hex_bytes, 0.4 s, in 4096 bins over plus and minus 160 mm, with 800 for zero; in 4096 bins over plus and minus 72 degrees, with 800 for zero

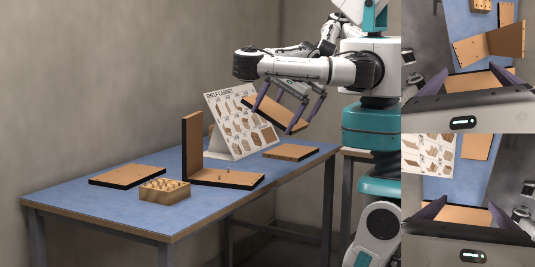R 331 373 2134, -39 89 25, 76 46 -45, 128. L 238 372 1976, -41 89 21, -76 -46 45, 128. Base. Camera 605, 0 21 98, 100 0 0

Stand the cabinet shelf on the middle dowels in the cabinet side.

80080080080080080000C8008008008008008000036DD8057F8
